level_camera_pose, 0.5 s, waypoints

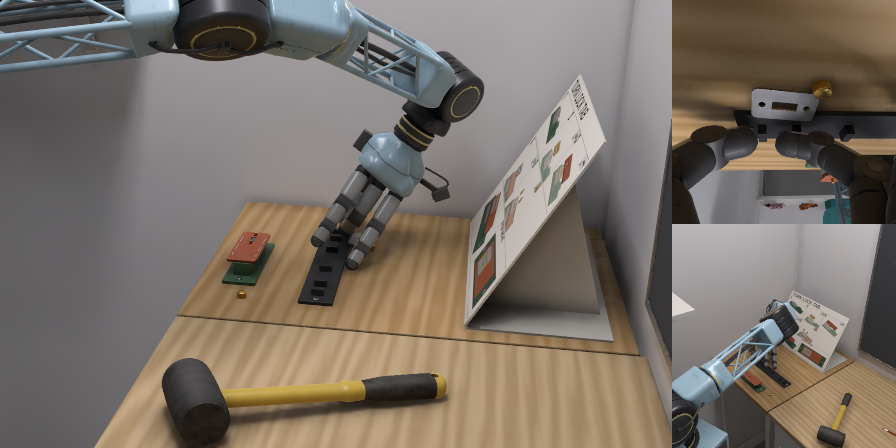R 35 584 1651, -53 85 1, -11 -5 -99, 14, tips 0 -35 159, 30 112 167, 0 3 158, -30 107 170. Camera 604, 1 33 94, 100 -4 0
R509646663447585501489495401014t500500500i500500500m500500500r500500500

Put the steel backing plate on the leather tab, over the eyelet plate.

R510644663450586502488495401023t500500501i500506496m500513502r500506496
